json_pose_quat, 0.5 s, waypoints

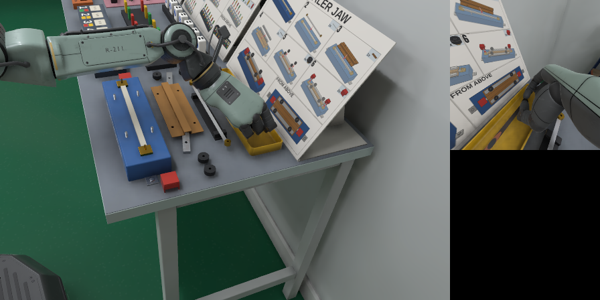R 813 -179 830, 51 5 -86, 15 -99 4, 1, tips 23 41 129, 25 69 131, 8 54 76, -14 52 67. Base. Camera 375 -690 1361, 42 60 -68, 86 -51 7
{"arm": {"position": [0.813, -0.179, 0.830], "rotation": [0.003, -0.961, -0.078, -0.265], "gripper": 0.001, "thumb": [0.023, 0.041, 0.129], "index": [0.025, 0.069, 0.131], "middle": [0.008, 0.054, 0.076], "ring": [-0.014, 0.052, 0.067]}, "base": [0.000, 0.000, 0.000]}

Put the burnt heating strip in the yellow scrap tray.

{"arm": {"position": [0.812, -0.179, 0.813], "rotation": [0.003, -0.961, -0.077, -0.265], "gripper": 0.000, "thumb": [0.022, 0.040, 0.129]}}
